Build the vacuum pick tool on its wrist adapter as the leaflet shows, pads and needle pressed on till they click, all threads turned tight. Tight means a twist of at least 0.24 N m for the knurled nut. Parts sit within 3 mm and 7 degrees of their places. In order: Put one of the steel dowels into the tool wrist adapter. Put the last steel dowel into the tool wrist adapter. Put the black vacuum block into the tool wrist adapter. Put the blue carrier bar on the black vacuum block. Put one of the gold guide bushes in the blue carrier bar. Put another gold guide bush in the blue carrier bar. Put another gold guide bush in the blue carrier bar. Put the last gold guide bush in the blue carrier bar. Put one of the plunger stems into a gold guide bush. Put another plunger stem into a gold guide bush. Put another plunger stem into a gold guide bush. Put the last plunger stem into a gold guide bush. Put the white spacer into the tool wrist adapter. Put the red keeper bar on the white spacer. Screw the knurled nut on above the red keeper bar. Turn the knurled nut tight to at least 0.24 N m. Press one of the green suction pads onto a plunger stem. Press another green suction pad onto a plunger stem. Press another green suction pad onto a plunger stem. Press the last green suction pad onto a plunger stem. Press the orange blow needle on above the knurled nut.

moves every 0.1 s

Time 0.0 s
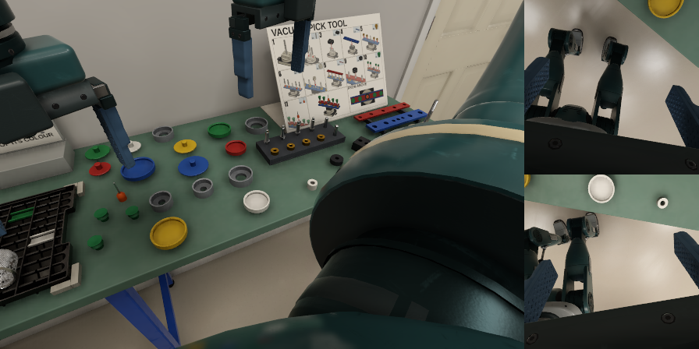C543 R503541343500600499566500575110e575499326 L449547293500600500566500576110e404505234 E451543

hold
hold
R501500501500501500500
R503500502499503501500
R505500503499504502500
R506501503499505503500e508507498
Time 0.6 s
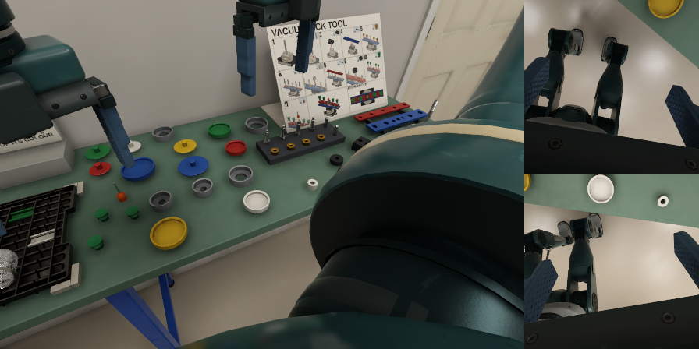C543 R505541344498600498570503572110e576501326 L449547293500600500566500576110e404504234 E451543

R507501504498507503500e509508498
R509502505498509503500e510511499
R509503505497510504500e512514499
R509504505496510505500e512517500
R509505505495510505500e511520501
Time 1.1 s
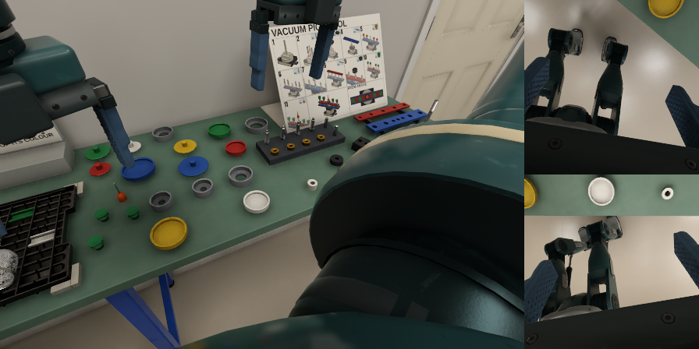C543 R509543347489599493581513558110e582508325 L449548293500600500566500576110e404505234 E451543

R508507505495511505500e511522501
R506508504494511505500
R503509503493510505500
R500510502493510505500e504526506
R497510501493510505500e501528508
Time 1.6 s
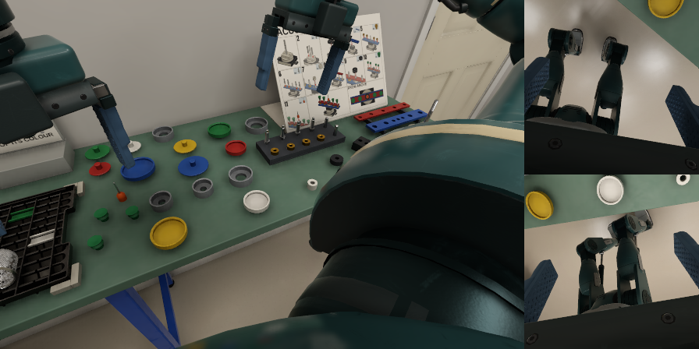C543 R511547348479597485588526540110e586521327 L449547293500600500566500576110e404505234 E451543

R494510500492508504500e497527510
R490510499492507504500e493526512
R486509498492506503500e491524513
R483507497492505502500e485521516
R480506495493504500500e482520516
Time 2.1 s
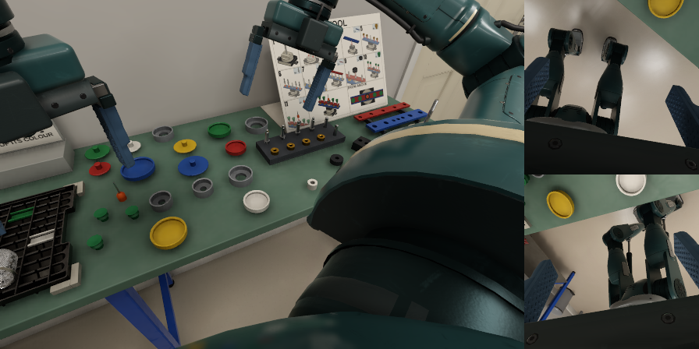C543 R503552347470592473590536523110e582535334 L449547293500600500566500576110e404504234 E451543

R477504494494502499500e479515517 Le500500500
R476501493495501499500e477509516
R472498491496501497500e472506518 Le500500500
R473498490498501496500e472502517
R475496489500501495500e473496514 Le501499500
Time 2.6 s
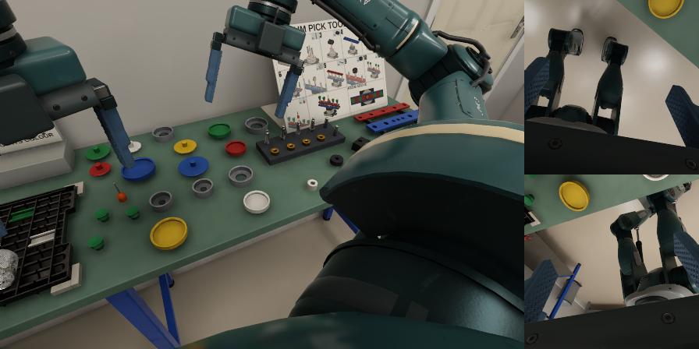C543 R490552343474591468593533518110e569540343 L449548293500600500565500576110e404505234 E451543

R477494489501501494500e473491513 Le500500499
R478492490503501494500e474487510
R480492491504502494500e476485508
R483491491505502493500e475483507
R485490492506503493500e477481505
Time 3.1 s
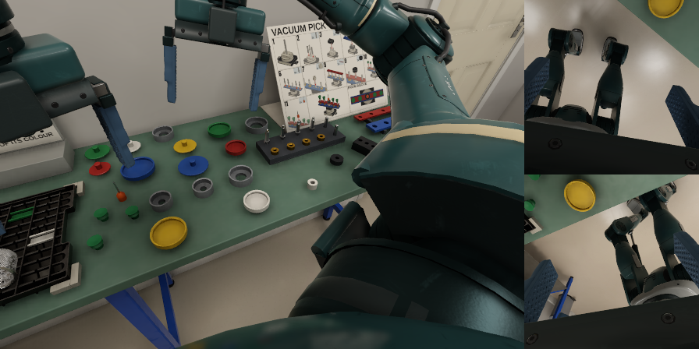C543 R479547337486596476597519517110e554533348 L449547293500600500566500576110e405504234 E451543

R486491493507503494500e481477502
R489491494507503494500e484477500
R491490495507504495500e485480499
R493491497507504495500e487481498
R495492498507504496500e490481497
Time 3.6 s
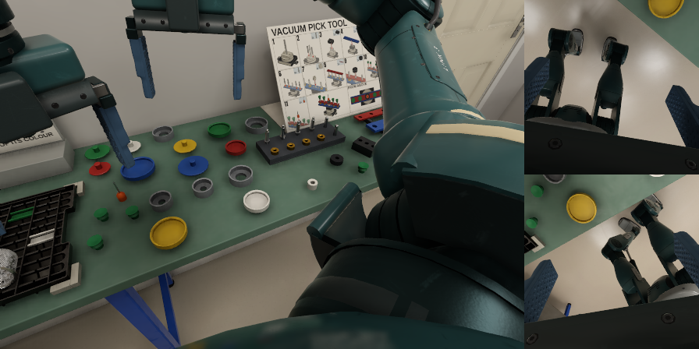C543 R474542335495599490599506512110e545521349 L449547293500600500566500576110e404504234 E451543

R496492498507504497500e492484497
R497493498506503497500e493486497
R497495499504502497500e494488497
R498496500503502498500e497490497
R499497500502502499500
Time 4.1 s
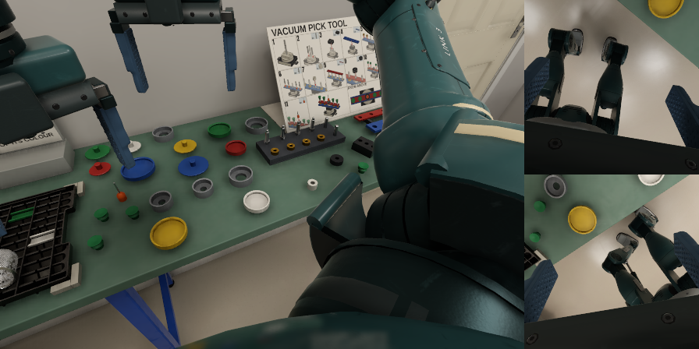C543 R472539334500600499600500507110e541513347 L449547293500600500566500576110e404504234 E451543

R500498500501501500500
R500500500
hold
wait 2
B501498498
B502493492
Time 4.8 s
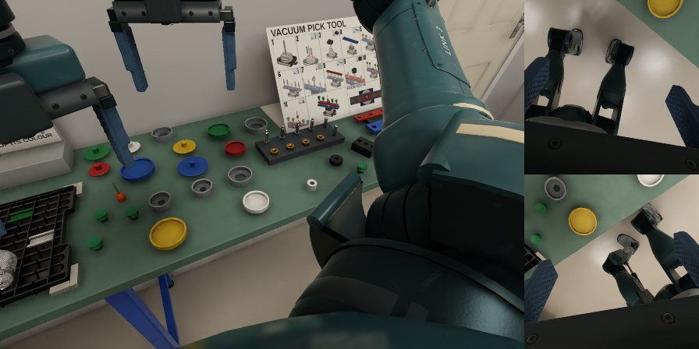C543 R472539334500600500600500506110e541513347 L449547293500600500565500576110e404504234 E451543

B504488486
B505483480
B506478475
B508473470
B509470466
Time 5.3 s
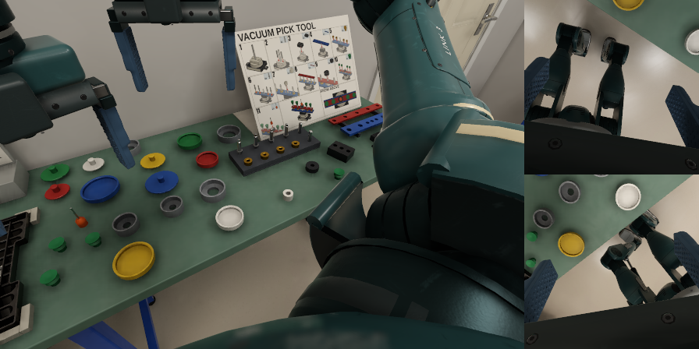C543 R472539334500600500600500506110e539513346 L449547293500600500566500576110e404504231 E451543

B509467462
B509465460
B510464459
B510464459
B510465459
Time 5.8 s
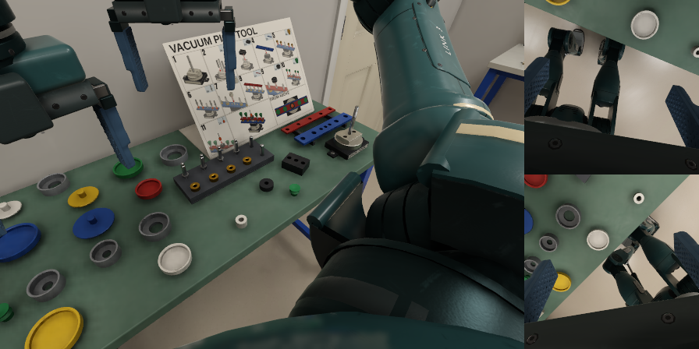C543 R472539334500600500600500506110e538513345 L449547293500600500566500576110e404504231 E451543

B510467461
B509468464
B508471468
B507475472
B506480476
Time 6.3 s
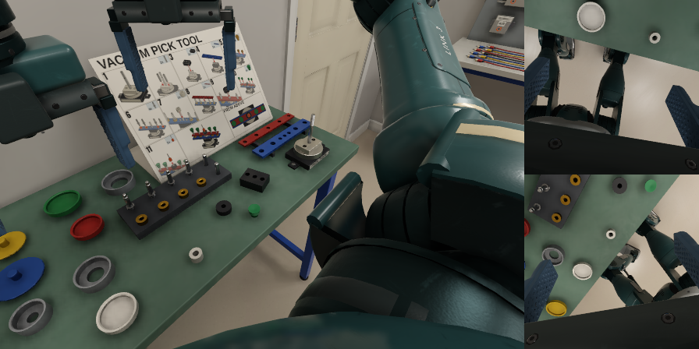C543 R472539334500600500600500506110e539513346 L449547293500600500566501576110e404504232 E451543

B505485482
B503490488
B501495494
hold
hold
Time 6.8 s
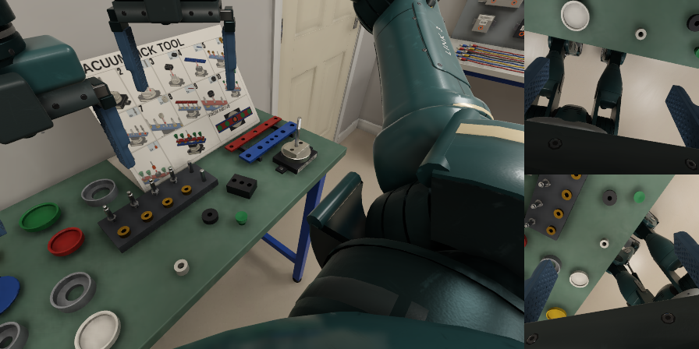C543 R472539334500600500600500506110e541513347 L449547293500600500566500576110e404504234 E451543

hold
hold
hold
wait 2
E512500
E537502
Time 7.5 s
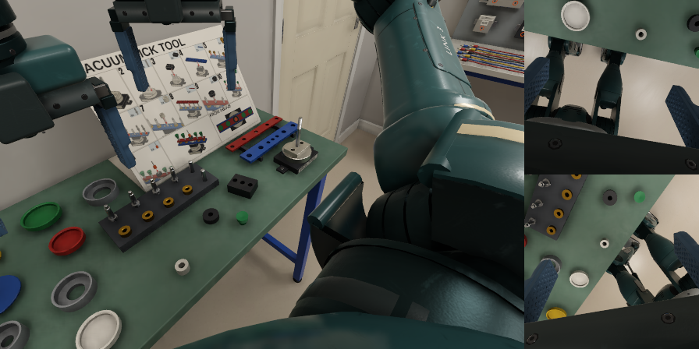C543 R473539335500600500600500505110e542513346 L450547293500600500566500575110e404504235 E452543

E571503
E602504
E621505
E623505
E608505
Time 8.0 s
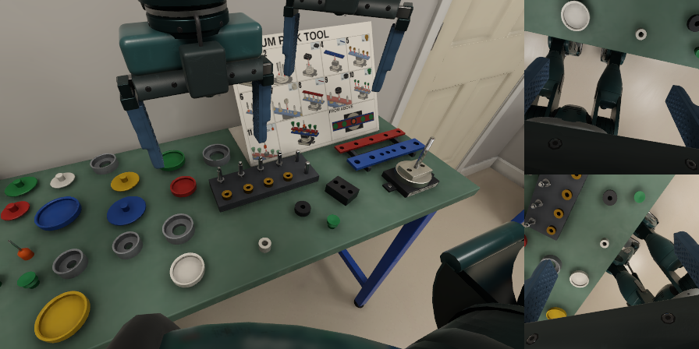C544 R522539335500600500592500461110e589512316 L483547308500600500592500539110e417504275 E478544

E577504
hold
hold
hold
hold
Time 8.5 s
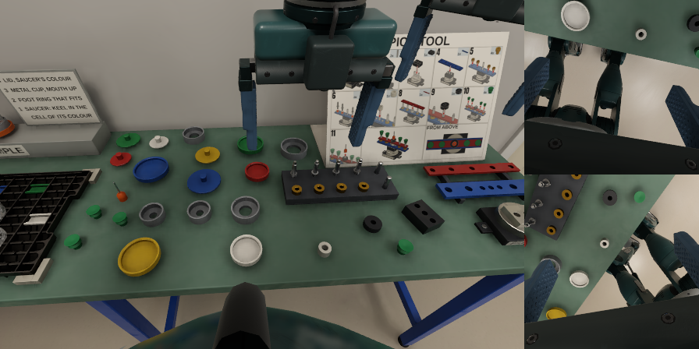C545 R556538322500600500574500433110e613512281 L510547309500600500600500506110e437503300 E497545

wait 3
E494500
E475500
E452500
E440500
E450500
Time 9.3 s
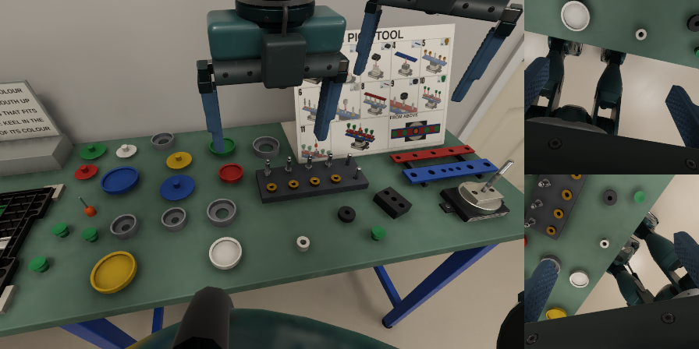C545 R541538330500600500584500446110e603512298 L497547310500600500598500522110e427503289 E488545

hold
hold
hold
hold
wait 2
R500500500500500500460 L499500500
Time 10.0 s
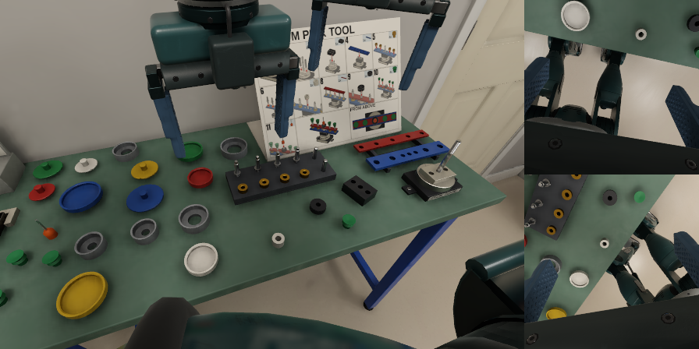C545 R530538333500600500589500455110e596512309 L489547309500600500595500532110e421503281 E482545

R501499502500502500460 L495501497500499500500
R501500505500504500460e501497498 L489502494500498500500
R502509509500508500460e503496496 L478502489500496500500
R504518514500512500460e504502498 L468503484500494500500
R506526518500515500460e505509500 L461504479500493500500
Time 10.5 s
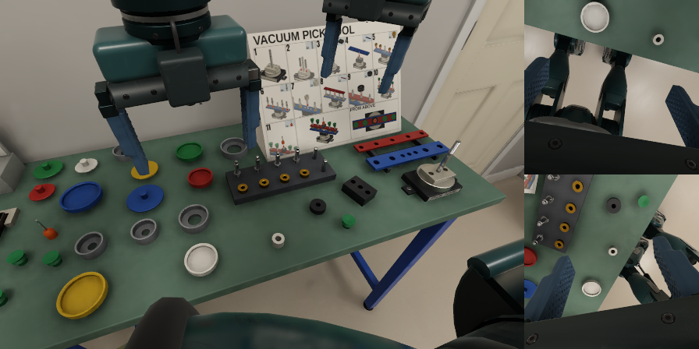C545 R531542337500600500583500444074e596512308 L480548304500600500593500537110e411504278 E482545

R506532520500517500460e504512502 L456505476500492500500
R506534521500518500460e503511502 L454505476500492500500
R506535521500519500466 L453505476499492500500
R507535521500519500500 L453506476499491500500
R507535521501518500500 L454506476499491501500e462510461
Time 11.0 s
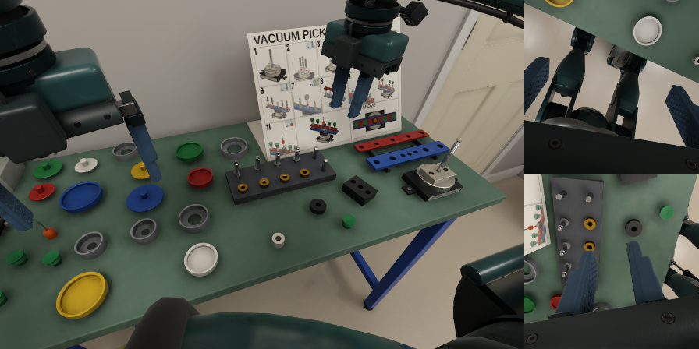C545 R535561349500600499559500419029e598518309 L455551291501600500586499551110e387509261 E482545

R506538521501518500500 L454505475500492501500e465511457
R506540520500517500500 L454505475500492501500e468515455
R505540517500514500500 L453505476499491500500e472517452
R503536513500511500500e498515505 L453505476499491500500
R502526507501506500500 L454505476500492501500
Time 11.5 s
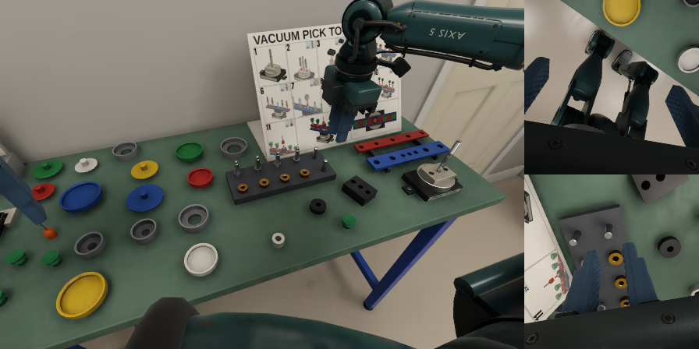C545 R538583359500600499533499405022e597525312 L427554276501600500575499566110e370517235 E482545

R501516503501502500500 L454505476500492501500
R500508501500501500500 L453505475499492501500
L452505475499491501500
R500500500 L453505476500491500500
L455504477500492500500
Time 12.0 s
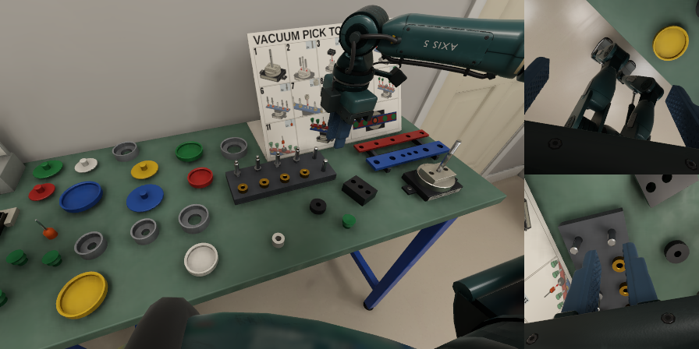C545 R538587359500600500531500405022e597527312 L402557262501600501564499577110e366531206 E482545

L464503481500494501500
L473503487500495501500
L477503489499496501500
L477502489499496501500
Re500500499 L469503485500494500500e509503474
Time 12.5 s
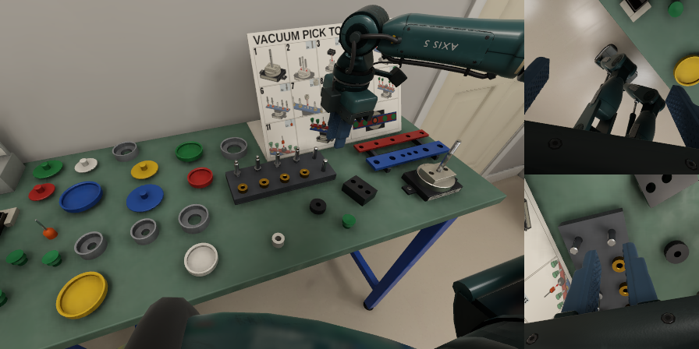C545 R538586359500600500532500405022e597527312 L387559255500600500557500582110e368537192 E482545

L460504479500493500500e513502466
Re500500500 L458505477500493501500e514499468
L463504480500493501500e514498474
L473503486500495500500e510495483
L483501492500497500500e506495490
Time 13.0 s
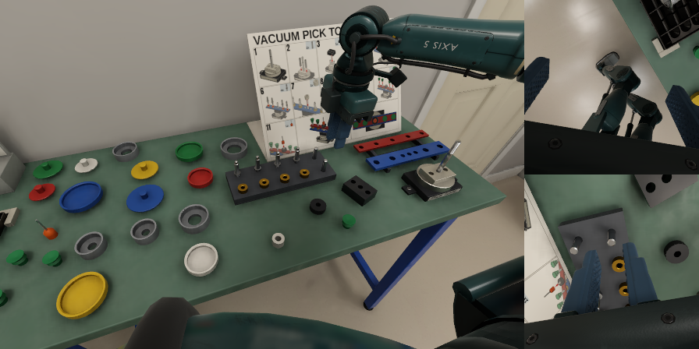C545 R538587359500600500532500405022e597528312 L368561245501600500547499588110e375537177 E482545

L491501496500498501500
hold
L500500500
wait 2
R498504500
R496509500
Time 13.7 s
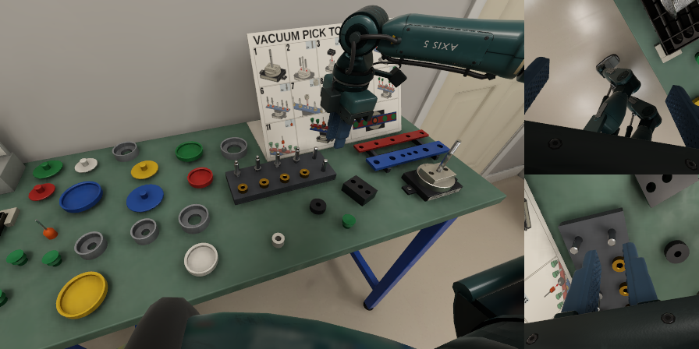C545 R538587359500600500532500405022e597528313 L367561244500600500545500589110e376536176 E482545

R494518499
R493526499
R496530500
R499529501
R500523500
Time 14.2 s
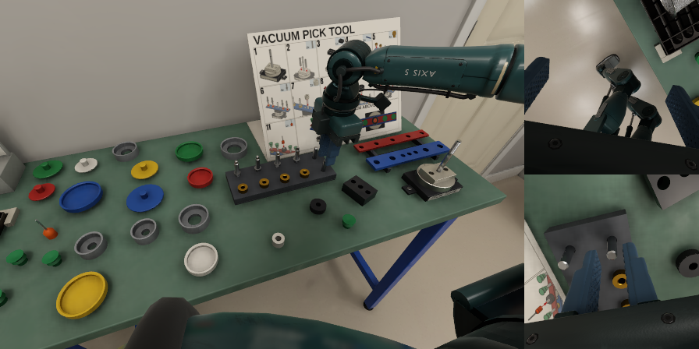C545 R535600359500600500532500405022e595532315 L367561244500600500546500589110e376536176 E482545

R500515500
R500507500
hold
hold
R500500500500500500478
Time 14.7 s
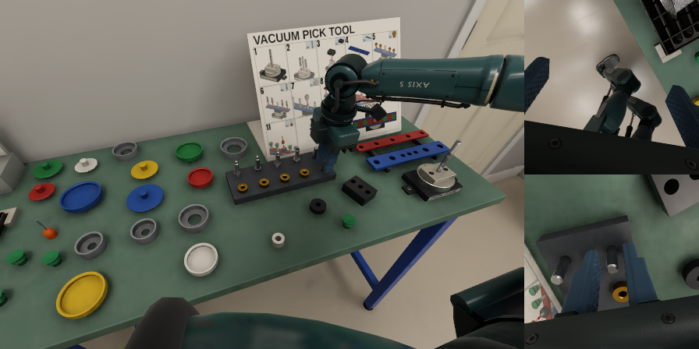C545 R535605359500600500532500405022e595534315 L367561244500600500546500589110e376536176 E482545

hold
hold
hold
hold
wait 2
R499497500
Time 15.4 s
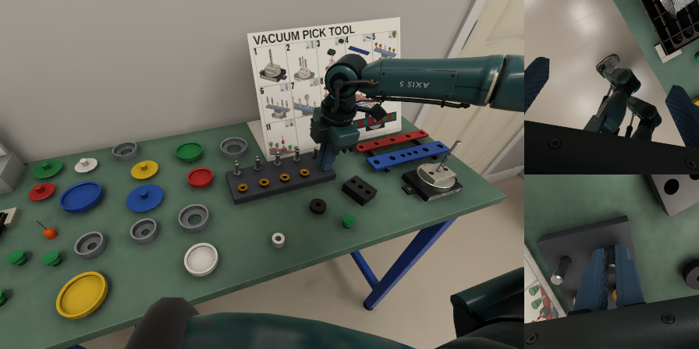C545 R535605359500600500532500405009e595534315 L367561244500600500546500589110e376536176 E482545

R499493500
R500487500
R500483500
R504475500
R509468499e506485494
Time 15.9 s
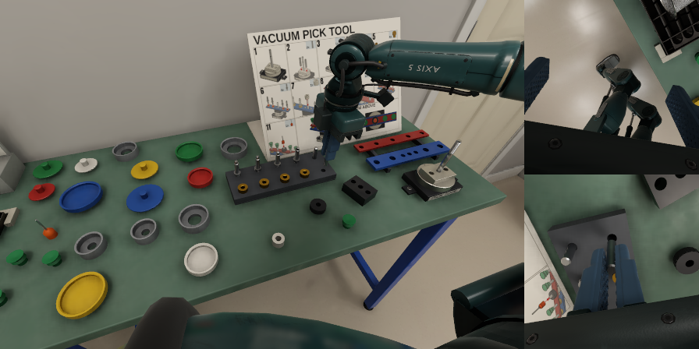C545 R536595359500600500532500405009e596532314 L367561244500600500546500589110e376536175 E482545

R522467499e514488488
R536471498e523496481
R545476497e526499477
R548479497
R548480498
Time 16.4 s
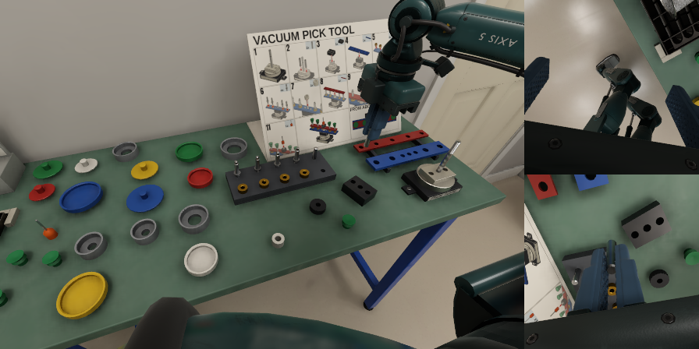C545 R555581358500600500532500405009e608529303 L367561244500600500546500589110e376536175 E482545

R548480498500500499500
R549480498
R549480497
R548480497
R548481498
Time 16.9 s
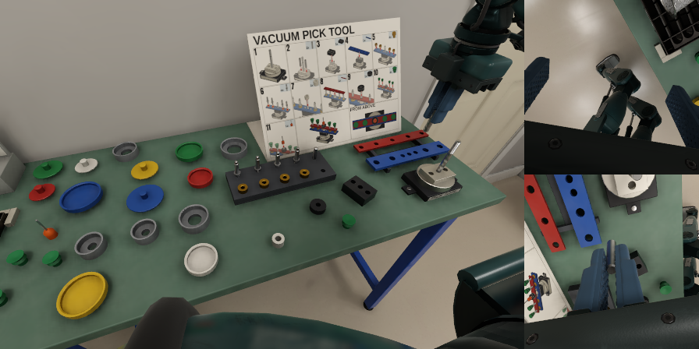C545 R584569356500600500532500405009e617531292 L367561244500600500546500589110e376536175 E482545

R549486498
R550494498
R543512498
R533532499
R520541499
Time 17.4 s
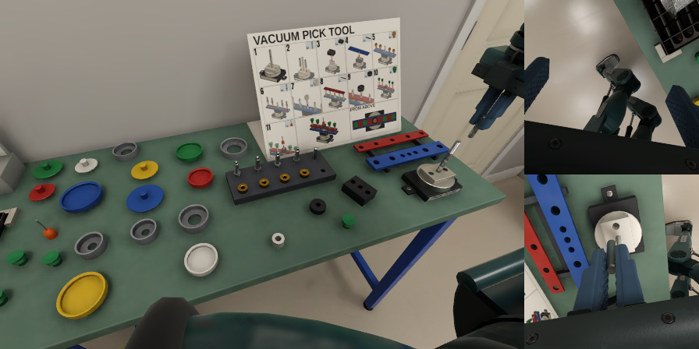C545 R607575355500600499532499405009e621535284 L367561244500600500546500589110e376536175 E482545

R510539500
R503529500
R501518500
R500509500
hold
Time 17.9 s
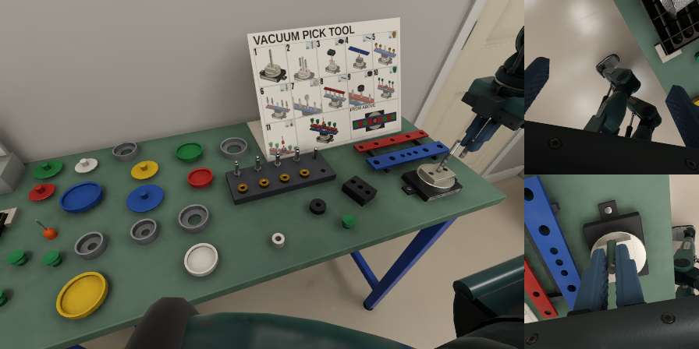C545 R609587355500600500532499405009e622537281 L367561244500600500546500589110e376536175 E482545

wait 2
R500500500
hold
R497501499
R493503498
R488506497
R486509496
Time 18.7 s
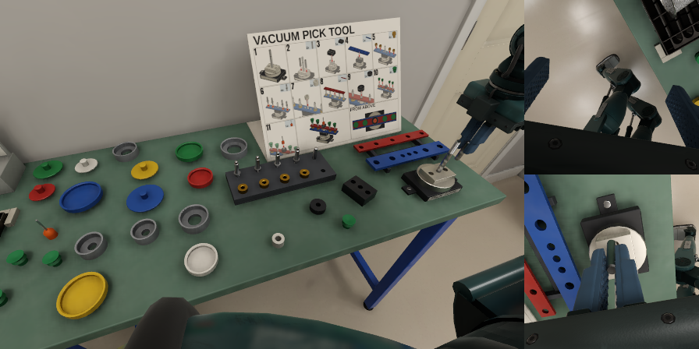C545 R606588355500600500532500405009e623537281 L367561244500600500546500589110e376536176 E482545

R490510497
R496509499
R499505500
hold
R500500500500499499500
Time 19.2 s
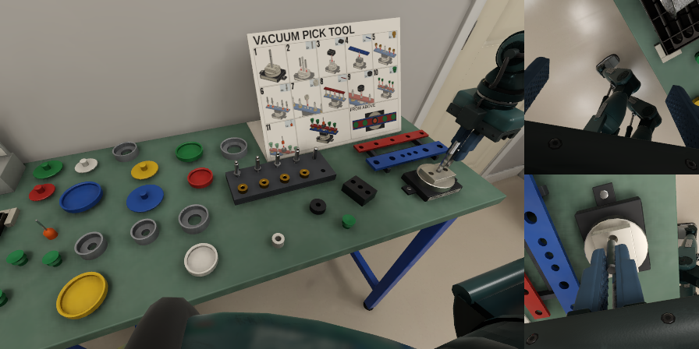C545 R603592354500600500532499405009e623538281 L367561244500600500546500589110e376536175 E482545

hold
hold
hold
R500501499500501501500
R500503499499501501500
R500504500
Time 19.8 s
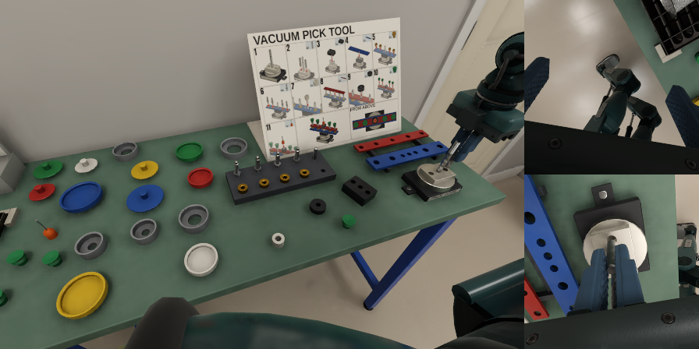C545 R603592353500600499532499405009e623538281 L367561244500600500546500589110e376536176 E482545

R500504500
R500504500
R500504500
R500504500
R500504500
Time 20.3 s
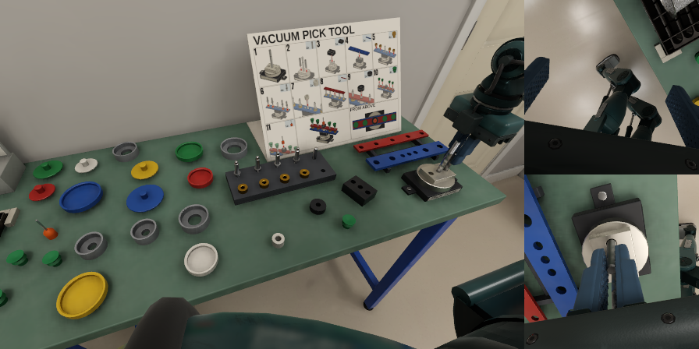C545 R603595354500600499532499405009e623538281 L367561244500600500546500589110e376536176 E482545

R500504500
R500505500
R500505500
R500504500
R500502500
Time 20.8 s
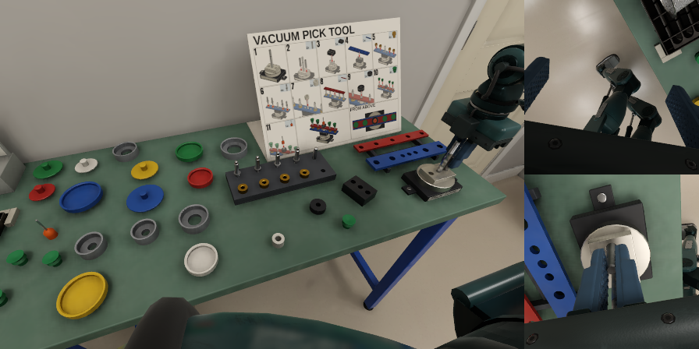C545 R603597353500600499532499405009e623538281 L367561244500600500546500589110e376536175 E482545

hold
hold
R500501500500500500513
hold
hold
hold
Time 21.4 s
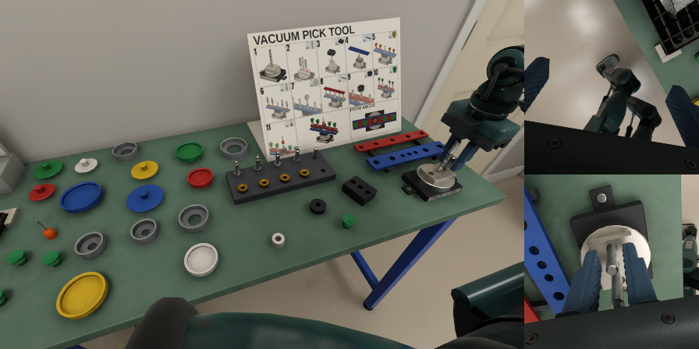C545 R603598353500600499532499405022e623538281 L367561244500600500546500589110e376536175 E482545

R500498500
R500495500
R500490500
R500483500
R500476500
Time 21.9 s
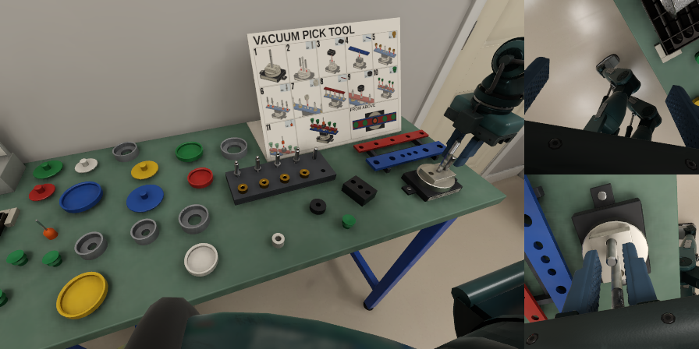C545 R603593353500600499532499405022e623538281 L367561244500600500546500589110e376536175 E482545

R498467500
R492462501
R480463505
R468473508
R458491510
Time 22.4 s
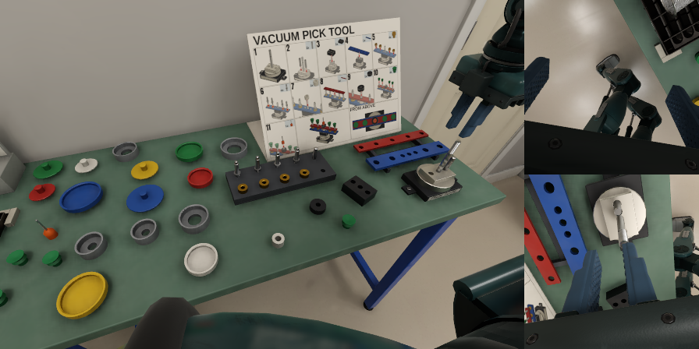C545 R595575355500600499531499405022e620535287 L367561244500600500546500589110e376536176 E482545

R453507511
R452515511
R453517511e484494522
R453517511
R453516512
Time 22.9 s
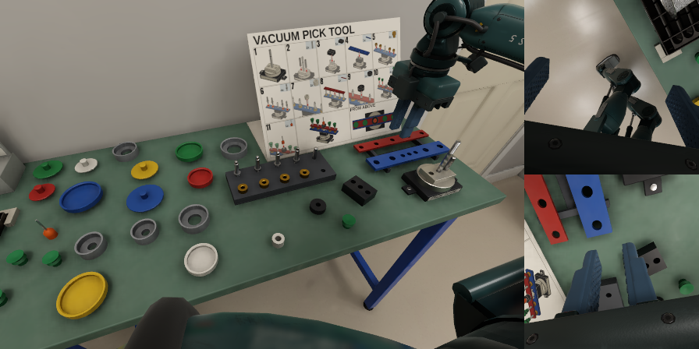C545 R569582362501600499532499405022e611532300 L367561244500600500546500589110e376536176 E482545

R453518512
R454517511501500501500
R454516511
R453517511
R454518511
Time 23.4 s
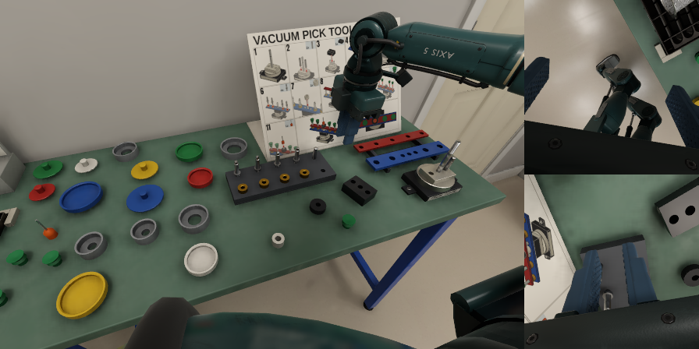C545 R543592368500600499532499405022e596533314 L367561244500600500546500589110e376536176 E482545

R461520510
R477525506
R492527502e490507506
R499520501
R500510500
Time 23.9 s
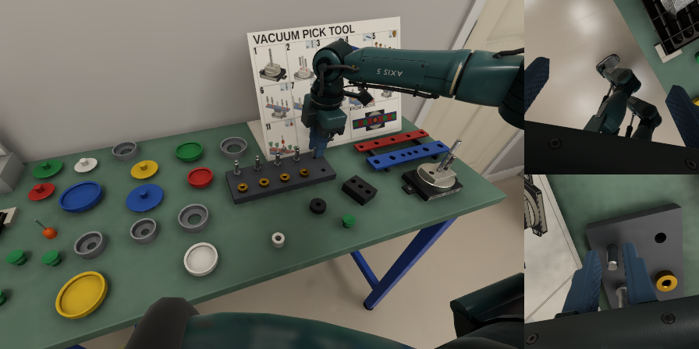C545 R531603371500600500532500405022e586536320 L367561244500600500546500589110e376536176 E482545

R500505499
hold
hold
R500499500500500500478
hold
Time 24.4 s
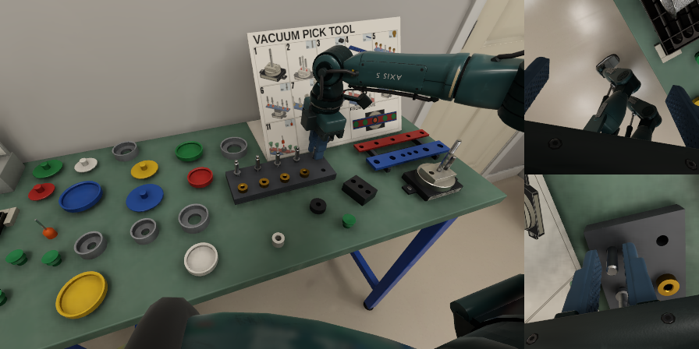C545 R532605370500600500532500405019e586537320 L367561244500600500546500589110e376536176 E482545

R499499500
R499499500
R500496500
R500492500
R500487500
